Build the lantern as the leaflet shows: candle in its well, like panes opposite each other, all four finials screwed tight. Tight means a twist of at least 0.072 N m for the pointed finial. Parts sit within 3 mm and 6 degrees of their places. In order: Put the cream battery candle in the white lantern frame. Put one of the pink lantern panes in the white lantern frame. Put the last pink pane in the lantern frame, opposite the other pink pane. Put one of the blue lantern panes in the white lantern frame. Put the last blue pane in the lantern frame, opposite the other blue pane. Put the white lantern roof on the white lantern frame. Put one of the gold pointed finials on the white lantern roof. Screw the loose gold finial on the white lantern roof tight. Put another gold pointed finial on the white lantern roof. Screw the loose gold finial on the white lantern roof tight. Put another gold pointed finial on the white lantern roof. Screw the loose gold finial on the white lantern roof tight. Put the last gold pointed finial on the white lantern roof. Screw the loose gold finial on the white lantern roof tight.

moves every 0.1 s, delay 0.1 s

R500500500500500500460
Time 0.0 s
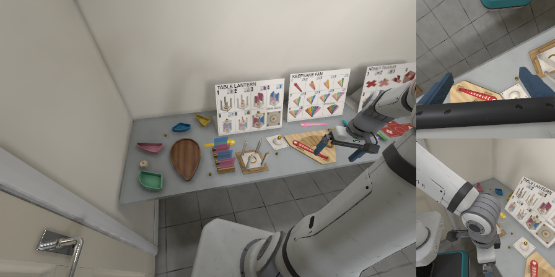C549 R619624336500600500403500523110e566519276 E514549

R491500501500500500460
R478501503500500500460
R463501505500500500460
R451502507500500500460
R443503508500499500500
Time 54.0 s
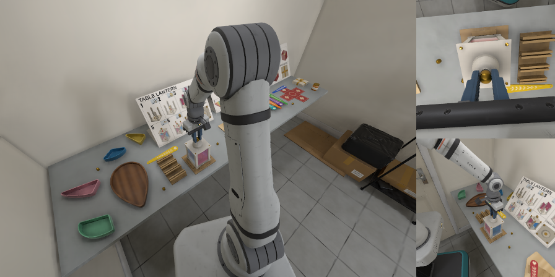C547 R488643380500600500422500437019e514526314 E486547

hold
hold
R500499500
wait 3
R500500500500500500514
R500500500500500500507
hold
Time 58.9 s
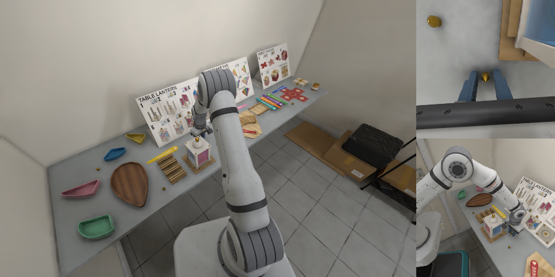C547 R490683414500600500429500429026e507558351 E486547

hold
hold
R500500500500500500495
hold
hold
R500500500500500500495
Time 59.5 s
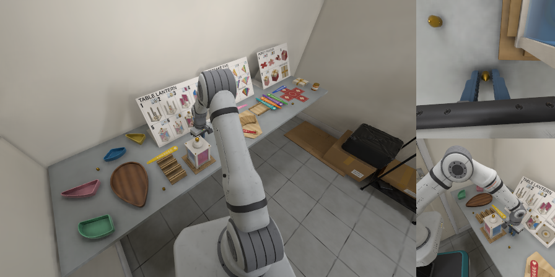C547 R490683414500600500429500429021e507558351 E486547

hold
R500499500500500500495
hold
R500499500500500500496
hold
R500500500500500500496
R500498500501499500504
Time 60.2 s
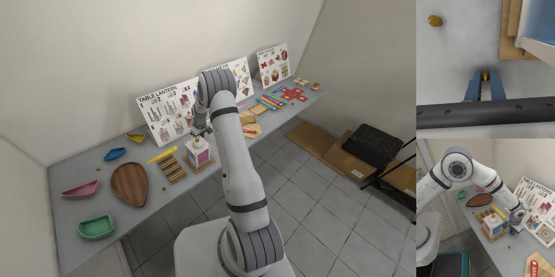C547 R490683414500600500429500429013e507558351 E486547

R500486500501497500500
R500470499500492500500
R500455499499477500500
R500445500499461500500
R500440500500453500500
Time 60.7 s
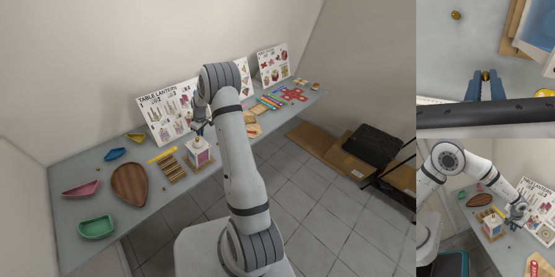C547 R490668414500600500450500413013e509551346 E486547

R500441499500452500500
R500445495500451500500
R500451489500451500500
R500462477500450500500
R499475467500450500500
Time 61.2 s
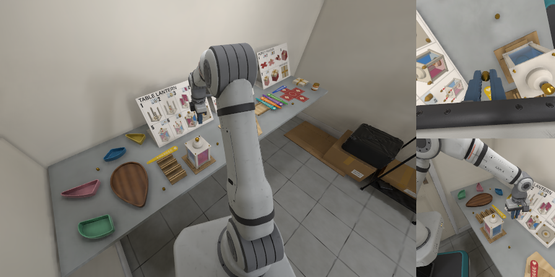C547 R490638410500600501539501408013e512537333 E486547

R499494464499452500500
R500509468499457500500
R500518482500467500500
R500518494500479500500
R500512499500490500500
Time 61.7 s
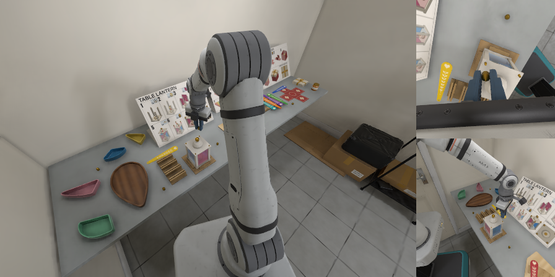C547 R490639395500600500592500461013e514529322 E486547

hold
hold
hold
R500510501
R500519501
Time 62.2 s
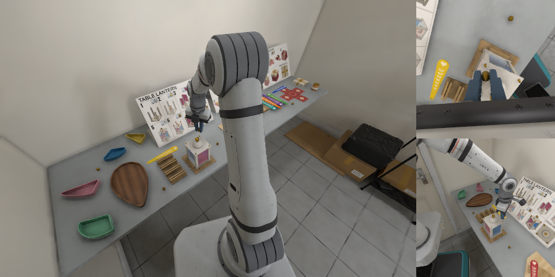C547 R490642395500600500594500466013e513530323 E486547

R500520500
R500515500
R500510499
R500507500
R500504500
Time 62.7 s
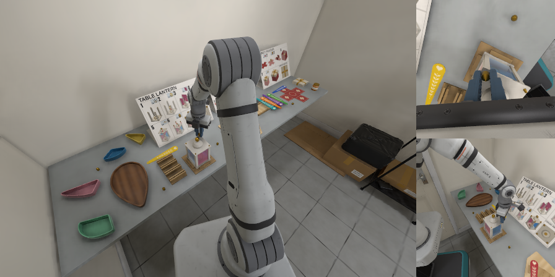C547 R490651395500600500594500466013e512533327 E486547

hold
hold
R500501500500524500500
R500501500500549500500
R500501500500559500500
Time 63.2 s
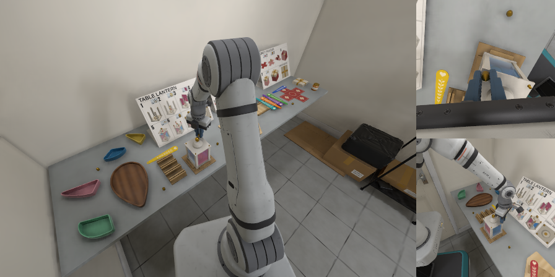C547 R490651395500600500583501444013e512534327 E486547

R500501500500560500500
R500501500499559500500
R500501500499559500500
R500501500500560500500
R500501500500560500500
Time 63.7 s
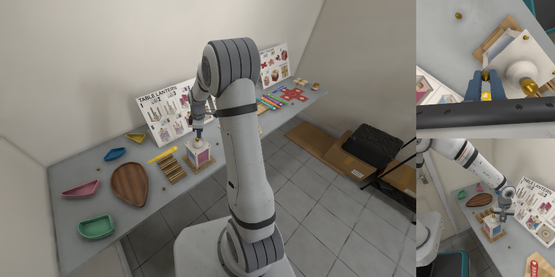C547 R490651395500600500497500400013e512534327 E486547

R500501500500559500500
R500501500500559500500
R500501500500559500500
R500501500499559500500
R500501500500560500500
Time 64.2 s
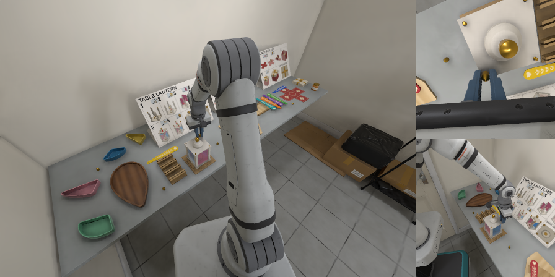C547 R490651395500600500405500470013e512534327 E486547

R500501500500560500500
R500501500500559500500
R500501500500559500500
R500501500500559500500
R500501500500559500500
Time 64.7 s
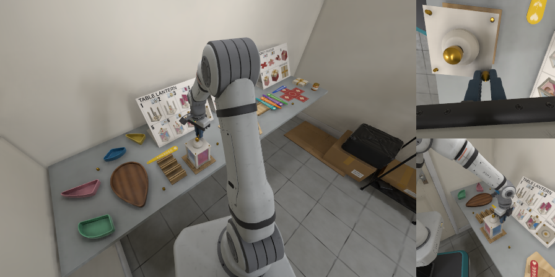C547 R490651395500600500431500573013e512534327 E486547

R500501500500560500500
R500501500500560500500
R500501500500559500500
R500501500500555500500
R500501500500535500500
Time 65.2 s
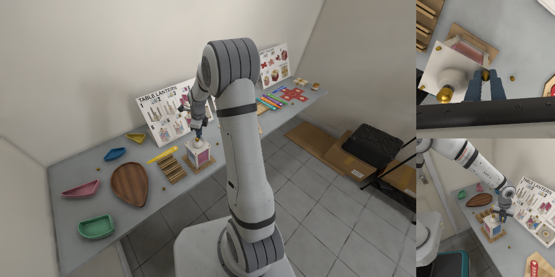C547 R490651395500600500535500594013e512534328 E486547

hold
hold
hold
R500501500500500500515
R500501500500500500506
hold
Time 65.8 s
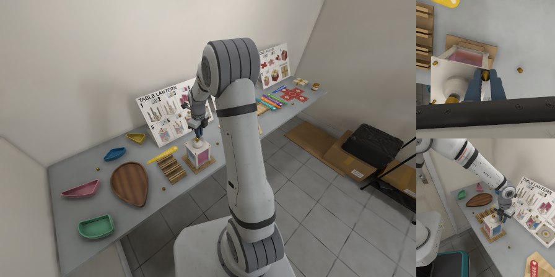C547 R490651395500600500553500585015e512534328 E486547

hold
hold
hold
R500500500500487500500
R500500500500464500500
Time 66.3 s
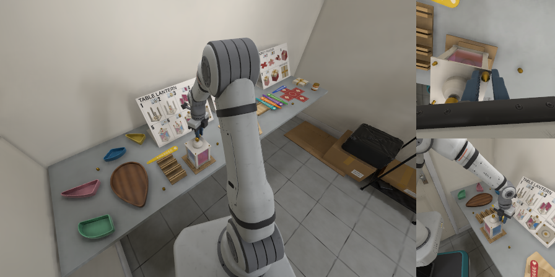C547 R490652395500600500551500586019e512534328 E486547

R500500500500448500500
R500499500500443500500
R500499499500442501500
R500500499500442501500
R501500500500443500500
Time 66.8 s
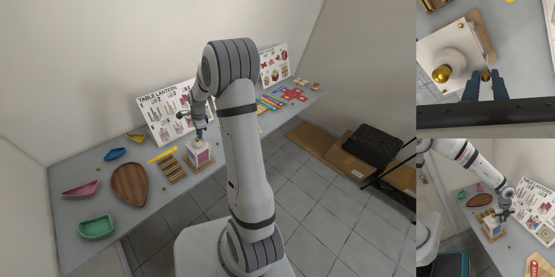C547 R490651395500600500456500590019e512534327 E486547

R500500500500443500500
R500500500500443500500
R500500500500442500500
R500500500500442500500
R500500500500443500500
